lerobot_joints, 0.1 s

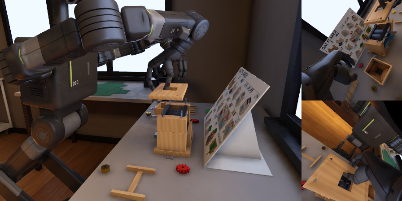R joints 113 14 -99 71 139 -111 -117, 432 -57 231, 1 -1 -100, -100 1 -1, 22, tips 15 30 124, 23 66 125, 6 67 125, -10 42 56, -22 42 51. L joints 116 73 -93 120 92 -65 17, 446 256 222, 0 0 -100, -85 53 0, 26, tips 15 -26 124, 24 -67 125, 6 -67 125, -10 -40 66, -22 -39 59. Torso joints 226. Base. Camera 573 -701 377, -25 93 -28, 97 25 -2
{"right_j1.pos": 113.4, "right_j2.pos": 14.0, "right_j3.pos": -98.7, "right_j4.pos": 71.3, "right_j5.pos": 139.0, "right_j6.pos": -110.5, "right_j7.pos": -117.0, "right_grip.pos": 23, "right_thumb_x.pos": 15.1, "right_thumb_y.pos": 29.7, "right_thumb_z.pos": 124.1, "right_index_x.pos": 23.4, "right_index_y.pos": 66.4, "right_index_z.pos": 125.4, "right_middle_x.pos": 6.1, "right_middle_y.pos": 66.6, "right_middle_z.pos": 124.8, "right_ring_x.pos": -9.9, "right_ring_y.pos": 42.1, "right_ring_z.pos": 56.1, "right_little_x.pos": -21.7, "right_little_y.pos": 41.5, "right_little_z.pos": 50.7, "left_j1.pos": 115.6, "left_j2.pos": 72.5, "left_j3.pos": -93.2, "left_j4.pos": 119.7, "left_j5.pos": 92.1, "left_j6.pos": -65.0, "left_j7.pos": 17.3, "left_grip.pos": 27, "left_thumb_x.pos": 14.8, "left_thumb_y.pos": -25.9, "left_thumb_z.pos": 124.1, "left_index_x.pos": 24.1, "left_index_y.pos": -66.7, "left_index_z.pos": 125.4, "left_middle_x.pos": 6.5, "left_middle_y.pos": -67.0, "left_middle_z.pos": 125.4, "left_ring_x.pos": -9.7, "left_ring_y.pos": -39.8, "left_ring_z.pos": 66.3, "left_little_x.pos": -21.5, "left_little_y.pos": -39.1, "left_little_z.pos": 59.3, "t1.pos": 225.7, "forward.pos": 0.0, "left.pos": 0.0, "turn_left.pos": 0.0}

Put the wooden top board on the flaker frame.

{"right_j1.pos": 110.5, "right_j2.pos": 6.7, "right_j3.pos": -98.6, "right_j4.pos": 64.7, "right_j5.pos": 137.0, "right_j6.pos": -108.6, "right_j7.pos": -117.3, "right_grip.pos": 7, "right_thumb_x.pos": 17.3, "right_thumb_y.pos": 53.1, "right_thumb_z.pos": 115.1, "right_index_x.pos": 21.9, "right_index_y.pos": 53.6, "right_index_z.pos": 121.9, "right_middle_x.pos": 5.8, "right_middle_y.pos": 55.3, "right_middle_z.pos": 120.5, "right_ring_x.pos": -10.4, "right_ring_y.pos": 41.5, "right_ring_z.pos": 56.8, "right_little_x.pos": -21.3, "right_little_y.pos": 41.6, "right_little_z.pos": 50.6, "left_j1.pos": 115.6, "left_j2.pos": 72.4, "left_j3.pos": -93.2, "left_j4.pos": 119.7, "left_j5.pos": 92.1, "left_j6.pos": -65.0, "left_j7.pos": 17.4, "left_grip.pos": 27, "left_thumb_x.pos": 14.7, "left_thumb_y.pos": -25.8, "left_thumb_z.pos": 124.1, "left_index_x.pos": 24.0, "left_index_y.pos": -66.0, "left_index_z.pos": 125.5, "left_middle_x.pos": 6.5, "left_middle_y.pos": -67.0, "left_middle_z.pos": 125.4, "left_ring_x.pos": -9.7, "left_ring_y.pos": -39.8, "left_ring_z.pos": 66.4, "left_little_x.pos": -21.4, "left_little_y.pos": -39.2, "left_little_z.pos": 59.3, "t1.pos": 225.9, "forward.pos": 0.2, "left.pos": 0.0, "turn_left.pos": 0.0}
